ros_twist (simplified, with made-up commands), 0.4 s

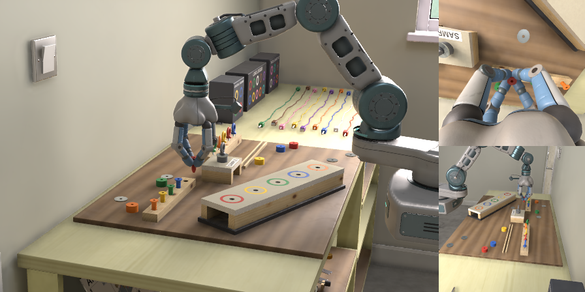R 637 76 103, 1 0 -100, 57 82 0, 6, tips 0 -12 156, 12 0 156, 0 13 155, -12 0 156. Base. Camera 112 1625 614, 27 -92 -28, -96 -29 3

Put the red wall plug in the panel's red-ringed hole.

twist: {linear: {x: -0.148, y: 0.153, z: 0.037}, angular: {x: 0.00, y: 0.00, z: 0.00}}
gripper: {position: 0.000}
thumb: {thumb_x: 0.000, thumb_y: 0.000, thumb_z: 0.000}
index: {index_x: 0.000, index_y: 0.000, index_z: 0.000}
middle: {middle_x: 0.000, middle_y: 0.000, middle_z: 0.000}
ring: {ring_x: 0.000, ring_y: 0.000, ring_z: 0.000}
cmd_vel: {linear: {x: 0.000, y: 0.000}, angular: {z: 0.000}}
